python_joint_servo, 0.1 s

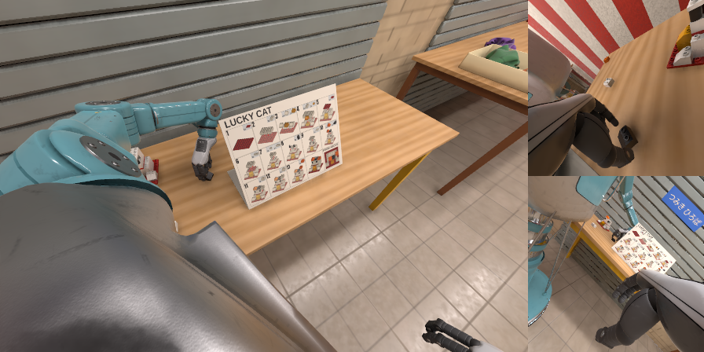R joints 3 57 -13 119 91 -63 -59, 343 -230 80, 3 17 -98, 17 97 17, 60, tips 15 10 125, 21 84 126, 4 85 125. L joints 29 70 -39 72 94 -102 -153, 293 523 32, 0 0 -100, 83 56 0, 30, tips 15 -16 124, 15 -77 125, 7 -44 74. Torso joints 297. Base. Head 45 52. Camera 125 53 585, 43 43 -79, 71 -71 0
right.servo_j([0.057, 0.994, -0.233, 2.069, 1.593, -1.091, -1.024])
right.gripper.move(0.060)
right.move_thumb(0.015, 0.010, 0.125)
right.move_index(0.021, 0.084, 0.126)
right.move_middle(0.004, 0.085, 0.125)
left.servo_j([0.515, 1.221, -0.689, 1.251, 1.636, -1.784, -2.670])
left.gripper.move(0.030)
left.move_thumb(0.015, -0.016, 0.124)
left.move_index(0.015, -0.077, 0.125)
left.move_middle(0.007, -0.044, 0.074)
torso.move(0.297)
base.move(0.000, 0.000, 0.000)
head.move(0.786, 0.908)

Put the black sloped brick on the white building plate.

right.move_thumb(0.015, 0.009, 0.125)
left.servo_j([0.514, 1.200, -0.695, 1.223, 1.623, -1.771, -2.680])
left.move_thumb(0.016, -0.015, 0.124)
left.move_index(0.015, -0.078, 0.125)
